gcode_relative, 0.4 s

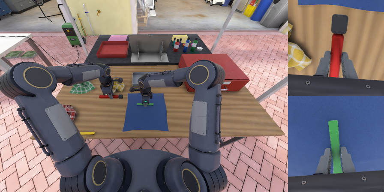R 484 -10 53, 0 0 -100, 100 0 0, 19. L 517 228 102, 0 0 -100, -100 0 0, 22. Base. Head 0 52. Camera 49 1 693, 62 0 -78, 0 -100 0

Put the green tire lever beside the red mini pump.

T1 G91 G1 X5.9 Y4.9 Z-26.0 A0.0 B0.0 C0.0 S14.8
T2 G91 G1 X0.0 Y0.0 Z0.0 A0.0 B0.0 C0.0 S18.3
